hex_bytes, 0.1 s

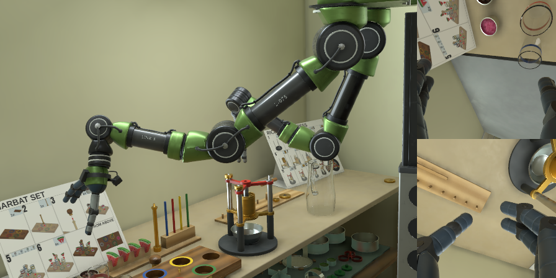R 108 471 1953, -1 100 -2, -20 -3 -98, 34, tips 0 -26 145, 12 25 147, -12 25 146. L -378 469 1380, -48 87 8, 51 35 -79, 126, tips 0 75 145, 12 -74 147, -12 -74 147. Base. Camera 744, -1 20 98, 100 5 0

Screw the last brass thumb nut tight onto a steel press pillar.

83069F84A7FA7FE8C3BAE800800800800800800800800800800800800800800800000800800800800800800800800800800800800
